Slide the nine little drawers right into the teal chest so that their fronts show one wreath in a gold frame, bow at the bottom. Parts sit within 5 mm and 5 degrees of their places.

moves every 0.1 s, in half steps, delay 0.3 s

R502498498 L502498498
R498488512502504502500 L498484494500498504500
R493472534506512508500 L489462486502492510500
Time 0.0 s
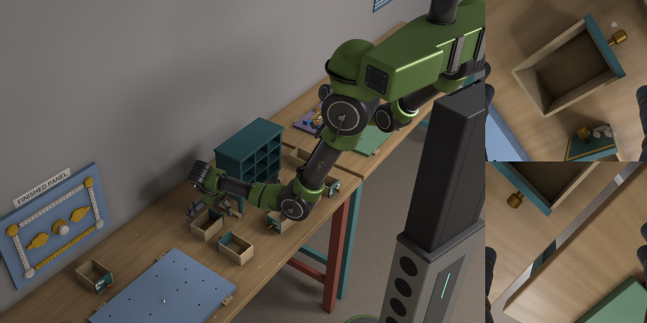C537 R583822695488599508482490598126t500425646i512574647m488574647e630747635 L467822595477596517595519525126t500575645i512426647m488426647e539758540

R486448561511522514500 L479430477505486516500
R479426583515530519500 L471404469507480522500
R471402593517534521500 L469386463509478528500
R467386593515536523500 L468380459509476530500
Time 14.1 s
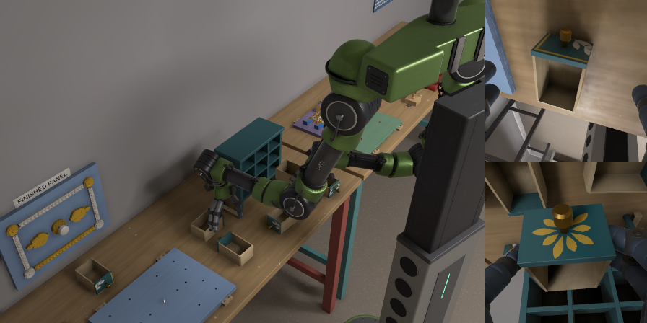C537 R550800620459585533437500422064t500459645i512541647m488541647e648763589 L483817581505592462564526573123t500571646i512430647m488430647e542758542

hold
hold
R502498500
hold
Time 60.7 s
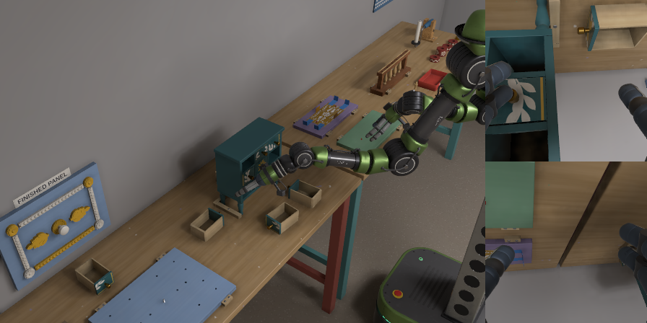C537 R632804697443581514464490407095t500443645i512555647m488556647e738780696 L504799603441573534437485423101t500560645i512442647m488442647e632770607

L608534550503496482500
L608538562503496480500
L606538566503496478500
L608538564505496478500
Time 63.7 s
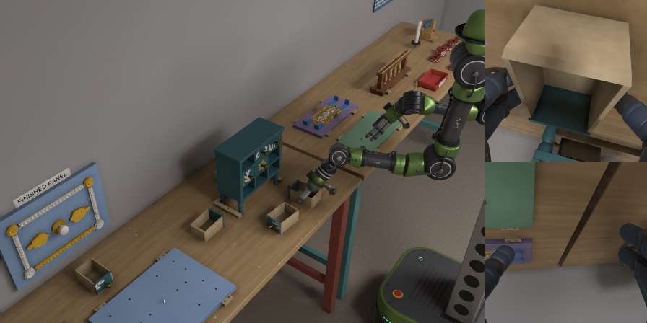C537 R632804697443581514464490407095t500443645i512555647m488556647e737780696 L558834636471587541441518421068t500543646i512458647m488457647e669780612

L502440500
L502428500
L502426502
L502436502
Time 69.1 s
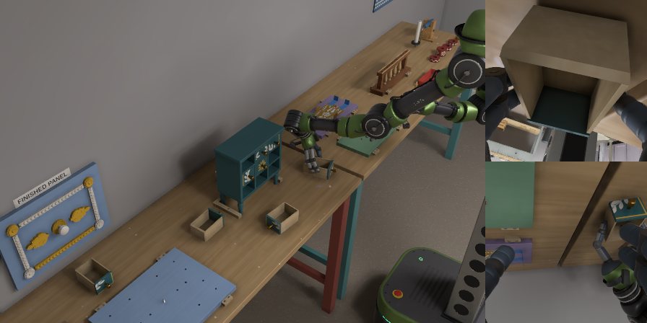C537 R632804697443581514464490407095t500443645i512555647m488556647e738780696 L575834680535587466539519590065t500541645i512459647m488457647e620756642

R546498556498500502500 Lt500501500i500499500m500499500
R557500568 Lt500502500i500498500m500498500
R557500568 L504496500t500503500i500497500m500497500
R552498558502500500500 L502490502t500503500i500496500m500496500
R542498543 L492470510t500513500i500489500m500488500
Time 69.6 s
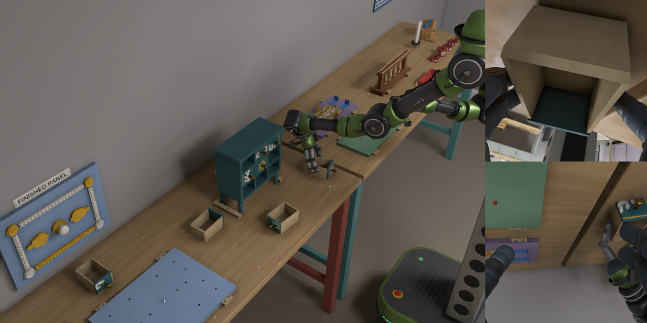C537 R634804700443581514464490407095t500443645i512555647m488556647e742780698 L575834680535587466539519590067t500542645i512458647m488457647e620756642

R529498529 L479446521t500519500i500482500m500481500
R517500515 L467424529502508504500t500523500i500482500m500478500
L461416533502518508500i500485500m500486500
L457424532501540518500i500490499m500494499
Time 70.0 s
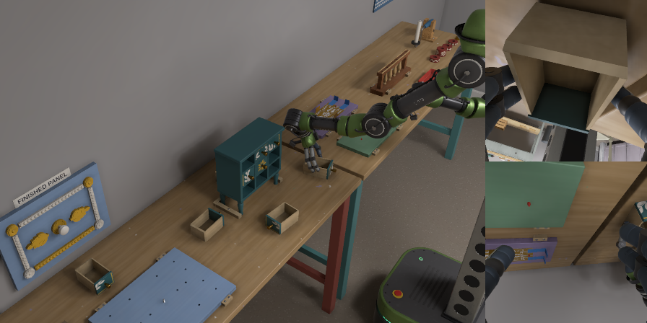C537 R644804713442580513464489407095t500443645i512555647m488556647e753779699 L575833681535587466539519590079t500548645i512452647m488451647e620756642

L455440530501558526500
L455456528499570530500t500501500
L455464528499574532500i500499500
L455470526497576532500
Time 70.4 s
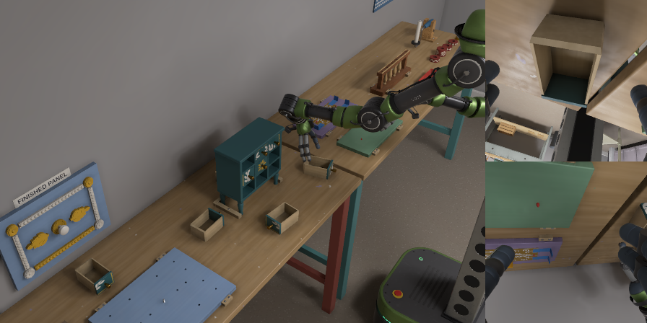C537 R646804715442580513464490407095t500443645i512555647m488556647e755779699 L569821686530589465544520587121t500570645i512433647m488430647e617751646

L457476524497578532500
L461480523495578530500
L465484521493578530500
L471486517489576530500
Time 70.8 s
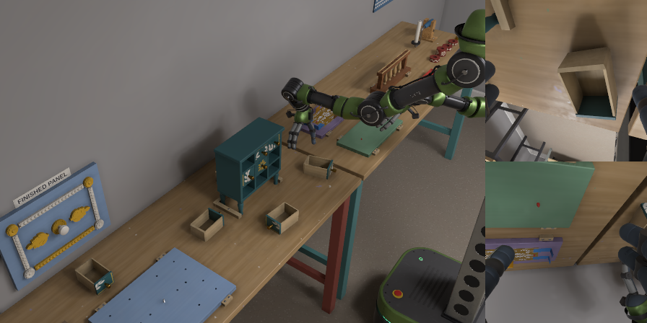C537 R646804715442580514464490407095t500443645i512555647m488556647e755779699 L558813691493591459574532559124t500571645i512430646m488430646e618749652

L478488513487578528500
L488490506485578527500
L500492500481578523500
L514496491477576519500
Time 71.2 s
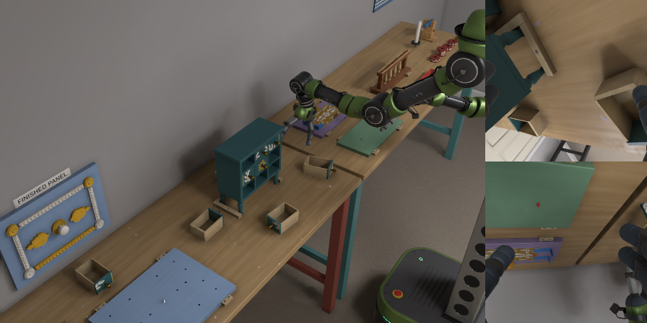C537 R646804715442580514464490407095t500443645i512555647m488556647e755779699 L551811695459585467585548519124t500571645i512430647m488430646e624753654

L527498485475576517500
L543502476470576513500
L557506470466576511500
L569510463462574507500
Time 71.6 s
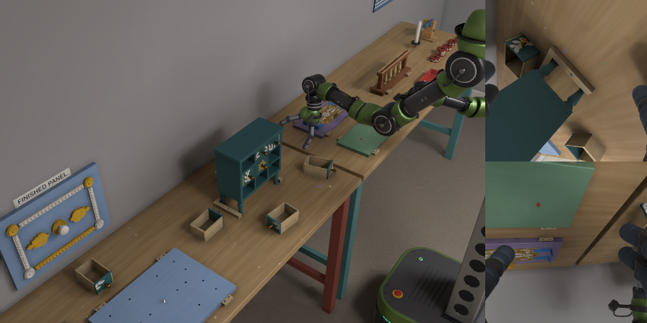C537 R646804715442580513464490407095t500443645i512555647m488556647e755779699 L549809696436575483576560475124t500571645i512430647m488430646e634761650

L576512457460572505500
L582514455458572506500
L586516453456570504500
L590520451456570504500
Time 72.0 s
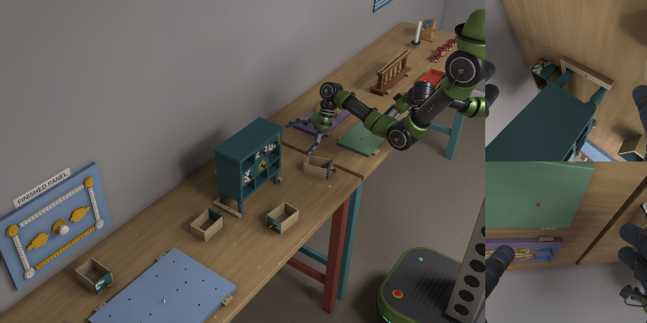C537 R646804715442580513464490407095t500443645i512555647m488556647e755779699 L557810692428569501551555434124t500571645i512430647m488430646e647771640

L592522449456570502500
L592526447456568502500
L588528449458564500500
L576528455462556499500
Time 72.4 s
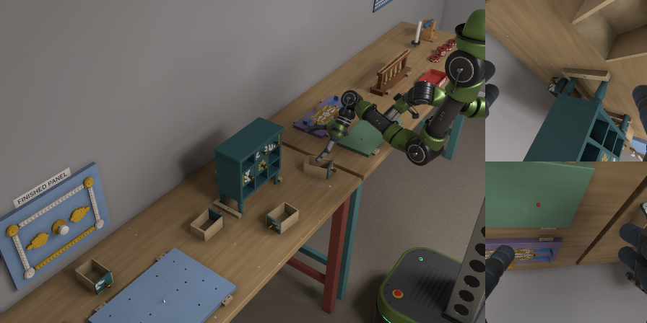C537 R646804715442580513464490407095t500443645i512555647m488556647e755779699 L572813685430570515516535408124t500571645i512430647m488430646e662778626

L565526462470546499500
L549522472478536499500
L533516479484524501500
L520508487492514500500
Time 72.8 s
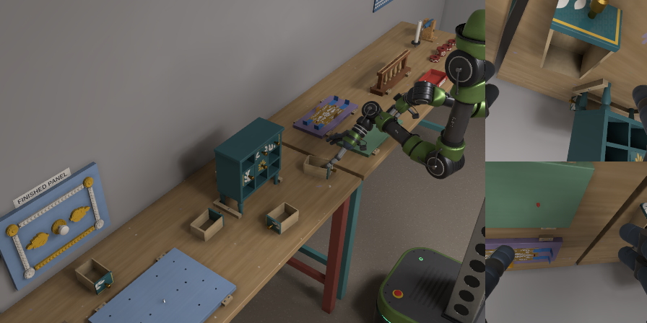C537 R646804715442580513464490407095t500443645i512555647m488556647e755779699 L587817676438575523478511403124t500571645i512430647m488430646e675780610

hold
hold
hold
hold
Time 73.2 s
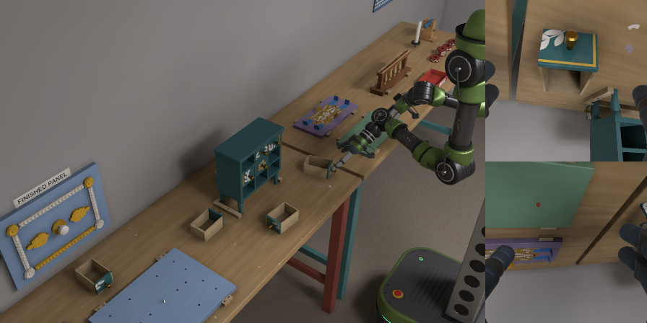C537 R646804715442580513464490407095t500443645i512555647m488556647e755779699 L594821672442578525461500408124t500571645i512430647m488430646e680779602

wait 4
L482520505t500491500i500509500m500509500
L462542511t500488500i500512500m500513500
L451558518t500488500i500512500m500512500
L451560518t500489500i500511500m500512500
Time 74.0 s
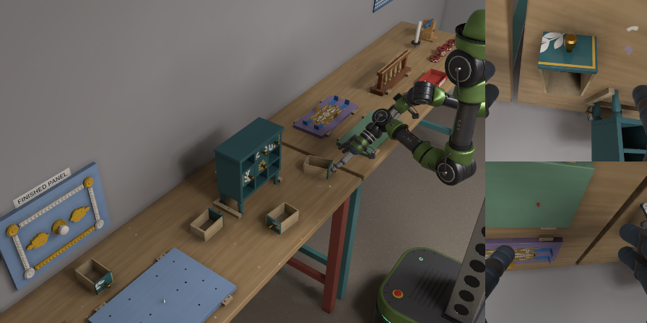C537 R646804715442580514464490407095t500443645i512555647m488556647e755779699 L594821672442578525461500408123t500571645i512430647m488430646e680779602

L463548515t500488500i500512500m500512500
L476532509t500488500i500512500m500512500
L490516504t500489500i500512500m500512500
Lt500488500i500512500m500512500
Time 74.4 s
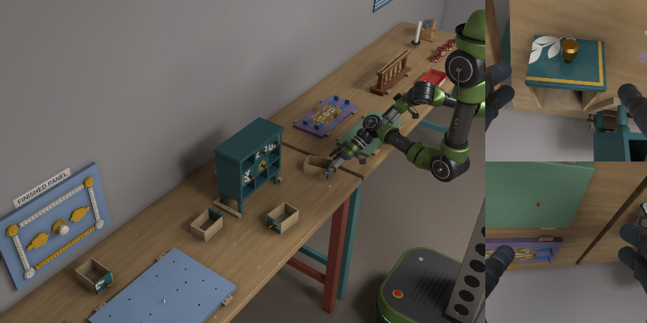C537 R646804715442580514464490407095t500443645i512555647m488556647e755779699 L586831675442578525461500408092t500555646i512446647m488447647e677780607

Lt500499500i500501500m500501500
Lt500494500i500503500m500504500
Lt500485498i500510499m500511499
L500494500t500475495i500518497m500519497
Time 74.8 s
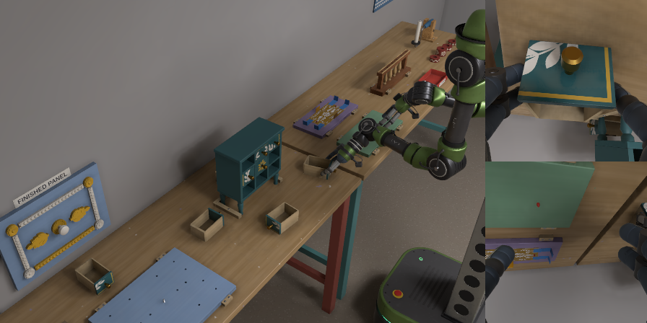C537 R646804715442580514464490407095t500443645i512555647m488556647e755779699 L584834676442578525461500408067t500543646i512459647m488459647e675780610

L502478500t500477495
L502458500t500475494i500522496m500523496
L502434498
L500418494t500476495
L491410476
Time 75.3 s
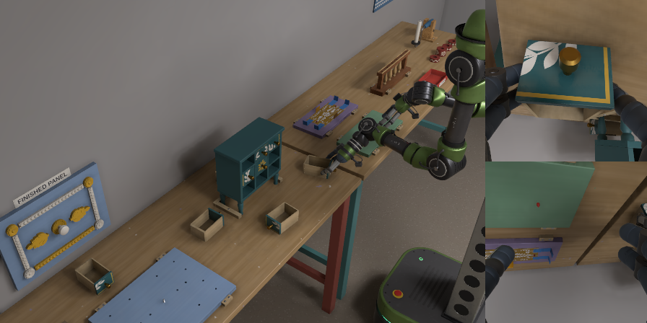C537 R646804715442580513464490407095t500443645i512555647m488556647e755779699 L583833676442578525461501408065t500540645i512459647m488459646e675780610

L482410457500502500500
L471414431500506498500
L465420413500508498500
L458424403500508498500
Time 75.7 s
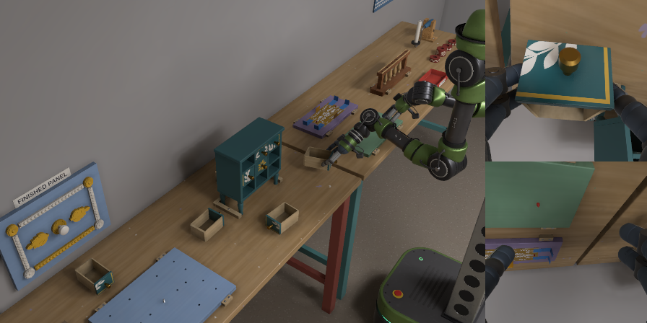C537 R646804715442580514464490407095t500443645i512555647m488556647e755779699 L583820675442578525461501408064t500540645i512459646m488459646e675780609

L456428400498508498500
L452430400498508500500
L450434398498508500500
L444440398500506500500
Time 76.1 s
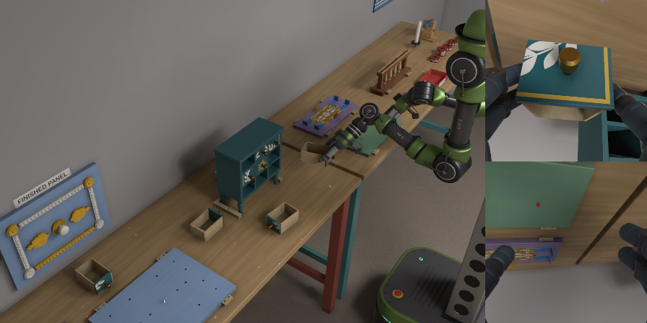C537 R646804715442580513464490407095t500443645i512555647m488556647e755779699 L577807662445579528457501410064t500540645i512459646m488459646e679780606

L440444398500506500500
L434450398500508502500
L430456398500510504500
L426462399500510504500
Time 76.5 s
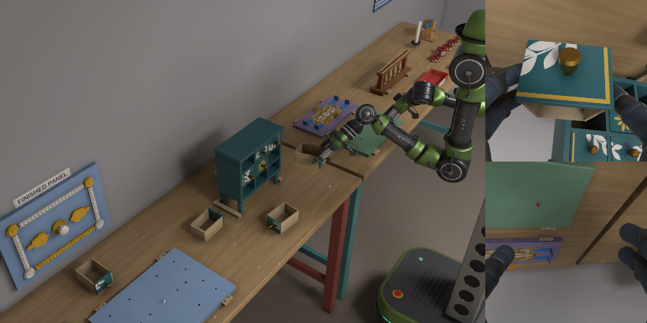C537 R646804715442580513464490407095t500443645i512555647m488556647e755779699 L569795644448580530452502412064t500540645i512459646m488459646e680780608

L424468399500510504500
L422472399500510504500
L420478401500510504500
L416480403500510504500
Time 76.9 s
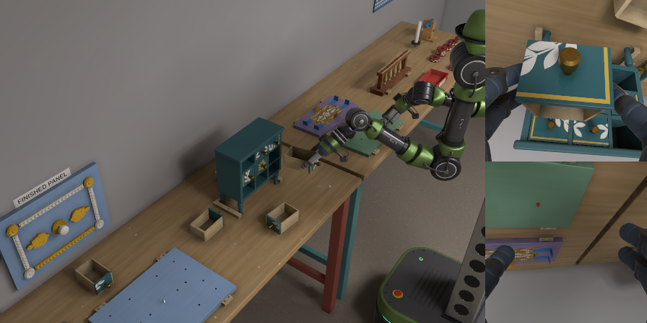C537 R646804715442580513464490407095t500443645i512555647m488556647e755779699 L558788629449579533448502415064t500540645i512459646m488459646e672780611

L413482411500512506500
L418484435500510506500
L427488463500508504500
R502500500 L446490492
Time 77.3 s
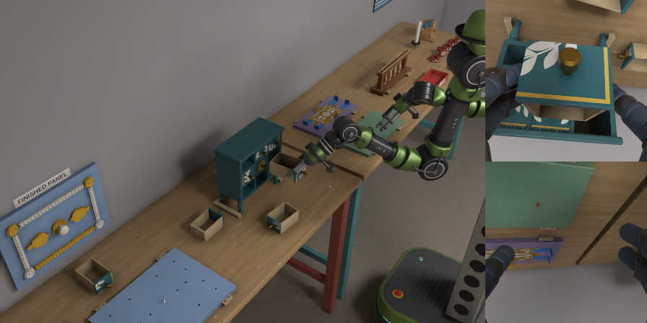C537 R646804715442580514464490407095t500443645i512555647m488556647e755779699 L544784612450578537442501418064t500540645i512459646m488459646e658779609

L462492507500502502500
L480496513
hold
hold
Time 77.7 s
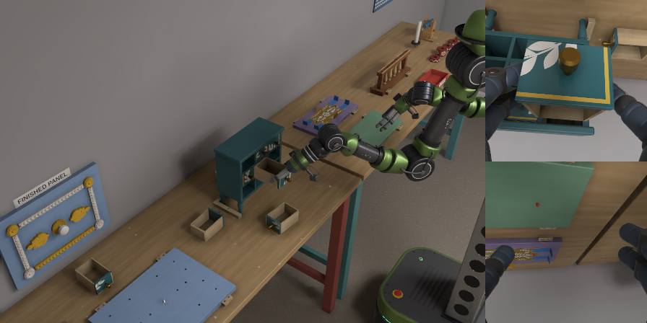C537 R646804714442580514464490407095t500443645i512555647m488556647e755779699 L529782601451577541437500422064t500540645i512459646m488459646e645775606

L504496500
hold
hold
hold
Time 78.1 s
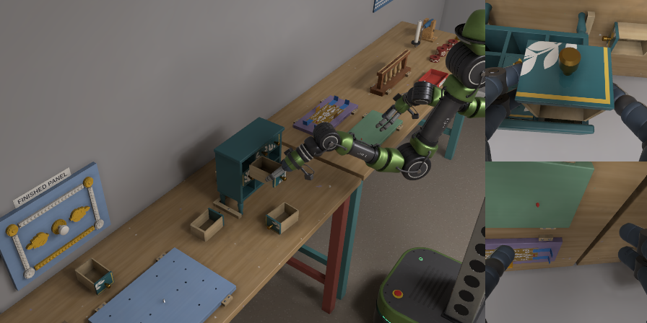C537 R646804714442580514464490407095t500443645i512555647m488556647e755779699 L526782603450577541437500422064t500540645i512459646m488459646e643774606

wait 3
L490498510502500500500
L479498519504502498500
L471498525
L473500523
L475498523
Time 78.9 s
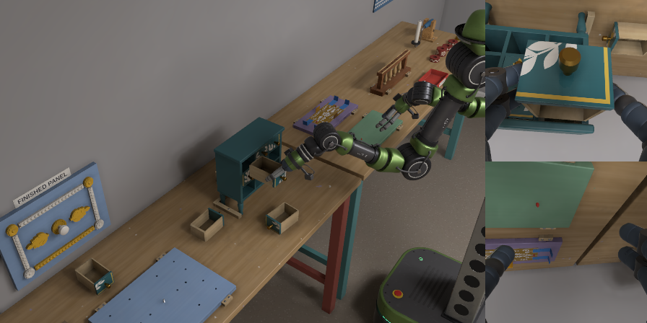C537 R646804714442580514464490407095t500443645i512555647m488556647e755779699 L526782603450577541437500422064t500540645i512459646m488459646e643774606

L477498523
L471496527
L465496533
L457496540
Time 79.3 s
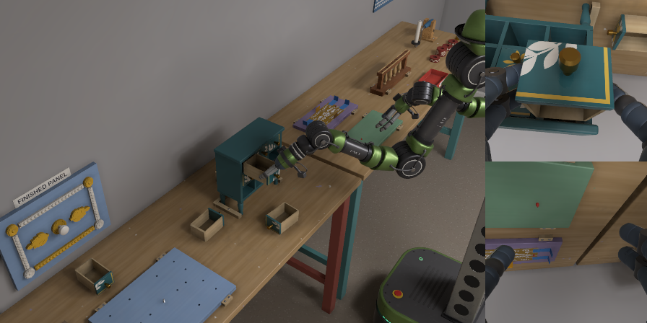C537 R645804714442580514464490407095t500443645i512555647m488556647e755779699 L521782606451576542436502423064t500540645i512459646m488459646e638773606

L455496542
L459496538
L469496529
L483496519
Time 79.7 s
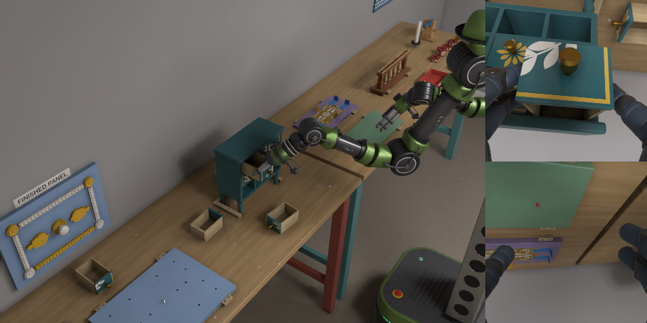C537 R646804714442580514464490407095t500443645i512555647m488556647e755779699 L514782612451576542436502423064t500540645i512459646m488459646e633770608

hold
hold
hold
L504496498t500482497i500516498m500517497
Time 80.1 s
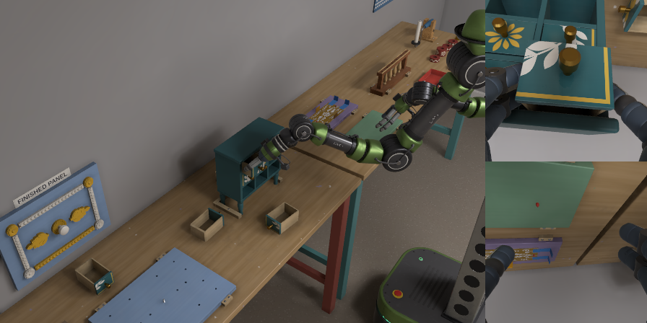C537 R645804714442580514464490407095t500443645i512555647m488556647e755779699 L507782618452576542436502423064t500540645i512459646m488459646e628768609

L506496498t500494500i500506500m500506500
Lt500501500i500499500m500499500
L506498498t500502500i500498500m500498500
L506498498t500502500i500497500m500497500
L510498494t500503500i500496500m500496500
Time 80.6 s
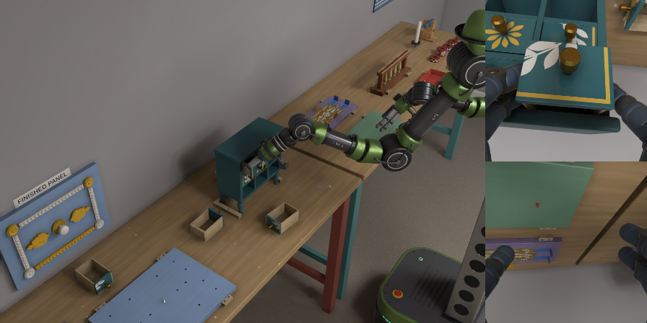C537 R646804714442580514464490407095t500443645i512555647m488556647e755779699 L507782618451576542436502423065t500541645i512459646m488459646e627768610

L525498481t500513500i500489500m500489500
L543498466t500513500i500488500m500488500
L552502444
L549504428498500502500t500504500i500496500m500496500
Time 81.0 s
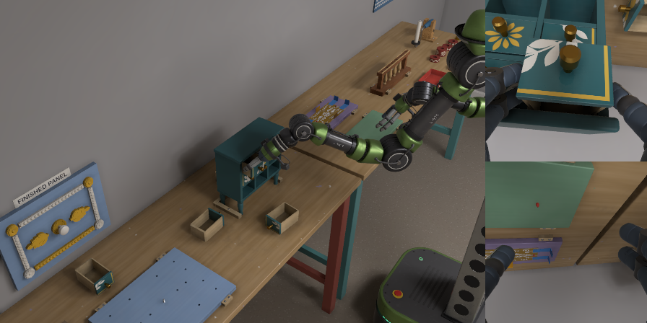C537 R646804714442580514464490407095t500443645i512555647m488556647e755779699 L508782617451576542436502423071t500544645i512456647m488455647e628768609

L531510417
L509516420496500502500
L484516437
L466514459
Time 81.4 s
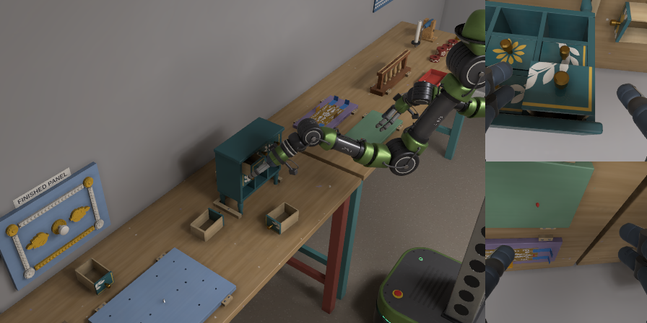C537 R646804714442580514464490407095t500443645i512555647m488556647e755779699 L515782609451576542436502423095t500557645i512444647m488444647e634771607

L458506490
L456500512
L459496528
L461496533
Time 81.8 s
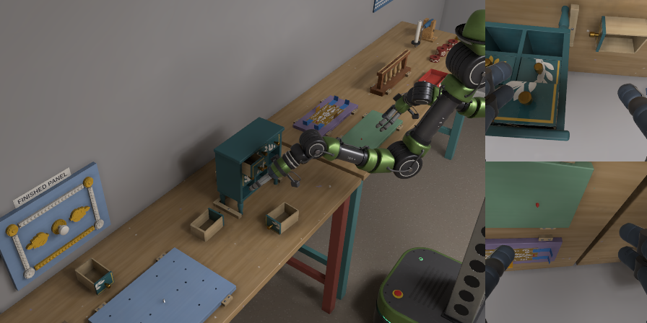C537 R646804714442580514464490407095t500443645i512555647m488556647e755779699 L515785598450577541436500423096t500557645i512444647m488444647e633770603

L465496533
L471496529m500501500
L483496519
hold
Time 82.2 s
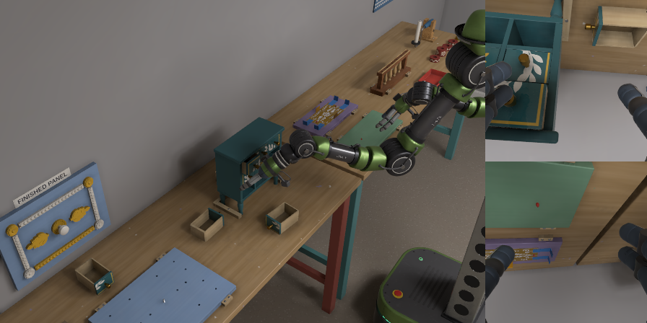C537 R646804714442580514464490407095t500443645i512555647m488556647e755779699 L506786600451577541436500423096t500557645i512444647m488443647e627767603

hold
hold
Lm500502500
hold
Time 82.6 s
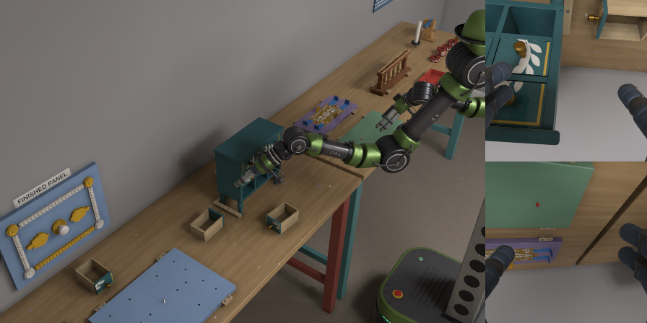C537 R645804714442580514464490407095t500443645i512555647m488556647e755779699 L502786604451577541436500423097t500557645i512444647m488443647e624765605

R504492512t500492501i500509500m500508500 L512496494
R509478530t500488501i500514500m500513500 L527494479
R516460553500502500500t500488500i500513500m500512500 L533488459498498500500
R523446573i500507499 L524476439496498500500
R527436587 L501464428496498500500m500499500
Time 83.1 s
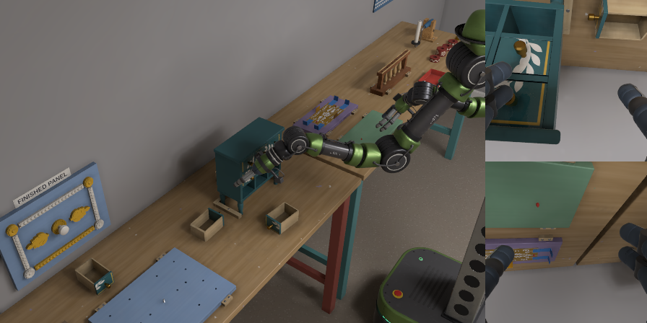C537 R646804715442581514464490407099t500441646i512557647m488558647e755779699 L502786604450577541436500423096t500557645i512444647m488444646e624765605

R527432593 L473452423496498502500
R530430597 L455450428
R532430597 L454452434500500500500
R534430597 L464460445504502498500
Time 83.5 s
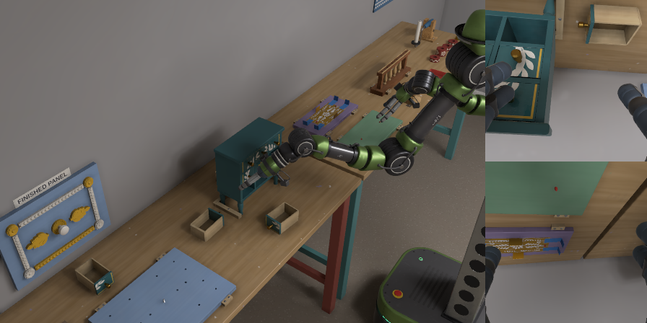C537 R648797724442581514463489408123t500430646i512570647m488570647e755779697 L506783596450577539437499422096t500557645i512444647m488444647e626766602

R536432597 L476470459
R537436591 L487480474504502500500
R535444581502500500500 L496488488
R528456563
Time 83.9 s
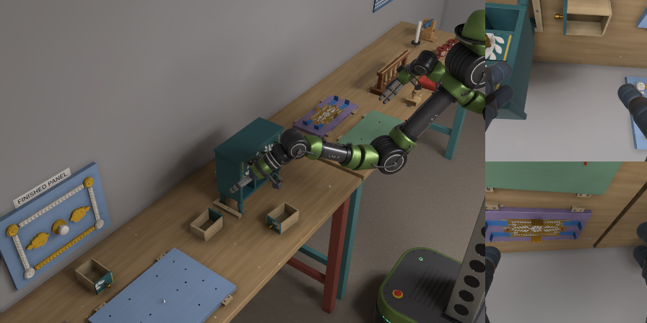C537 R653784743442581513464489407123t500429646i512570646m488570647e750780695 L498775583450577539437499422096t500557645i512444647m488444647e617759596

R522468547
R515480529 L504498500
hold
hold
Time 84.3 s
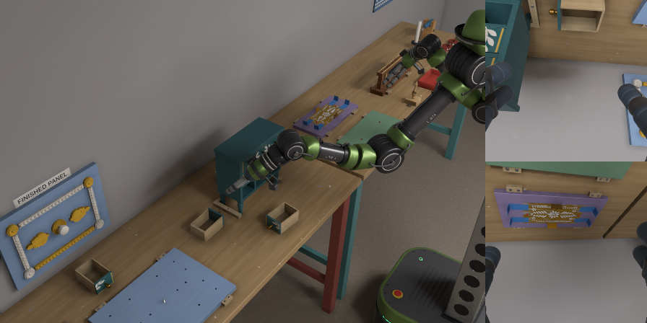C537 R658774757442581513464490407123t500429646i512570646m488570647e742780698 L496773580450577541436500423096t500557645i512444647m488444647e614756593

hold
R504498500
hold
hold
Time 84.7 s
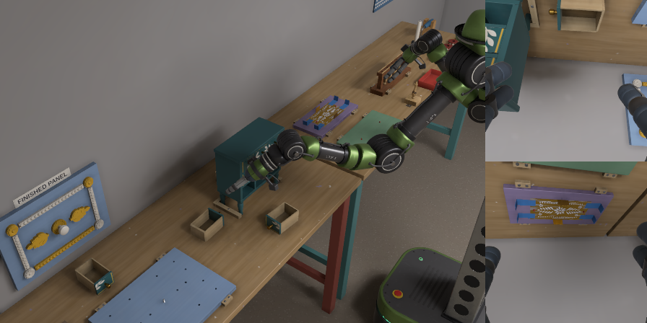C537 R659771761443581514464490407123t500429646i512570646m488570647e740780699 L496773579450577541436500423096t500557645i512444647m488444647e614756593

hold
B501502500
B502507500
B504514500
B506521500
R496498496 B509528500
B511535500
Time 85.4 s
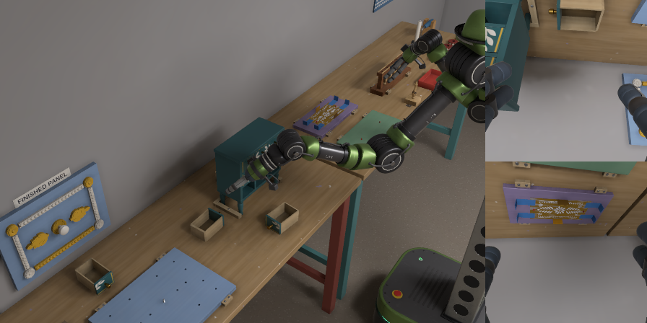C537 R659771760442581514464490407123t500429646i512570646m488570647e739780698 L496772579450577541436500423096t500557645i512444647m488444647e613756592

B512541500
B514546500
B515551500
B517555500
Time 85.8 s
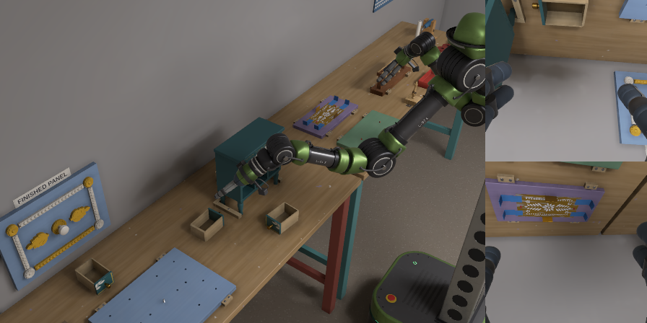C537 R651771755442580514464490407123t500429646i512570646m488570647e729780692 L487772574450577541436500423096t500557645i512444647m488444647e603756586

B517557500
B518559500
B518561500
B519562500
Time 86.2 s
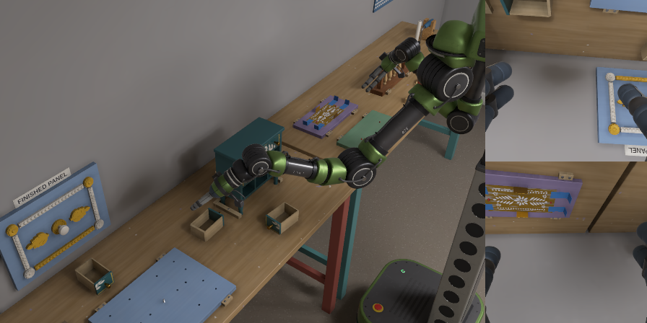C537 R633771742442581514464490407123t500429646i512570646m488570647e710780678 L469772561450577541436500423096t500557645i512444647m488444647e584756572

B519562500
B519561501
B518559501
B517555500
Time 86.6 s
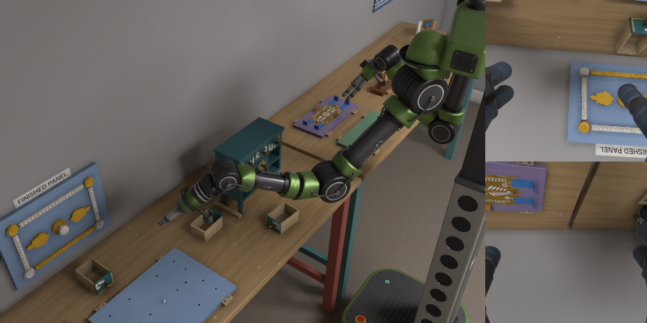C537 R607771724443581514464490407123t500429646i512570646m488570647e688780662 L444773543450577541436500423096t500557645i512444647m488444647e562756556

B515551500
B514547500
B513542500
B511536500
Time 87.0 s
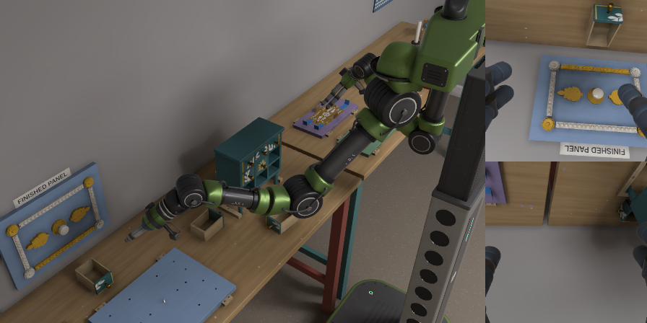C537 R585771708443581514464490407123t500429646i512570646m488570647e666780647 L421773527450577541436500423096t500557645i512444647m488444647e540756541

B509530500
B507523500
B505516500
B503509500
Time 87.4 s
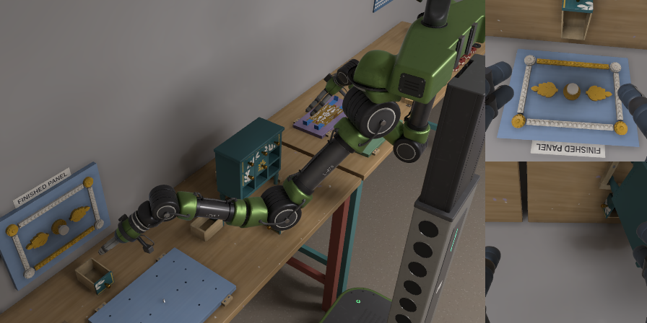C537 R569771697443581514464490407123t500429646i512570646m488570647e650780636 L406773515450577541436500423096t500557645i512444647m488444647e524756530

hold
hold
hold
hold
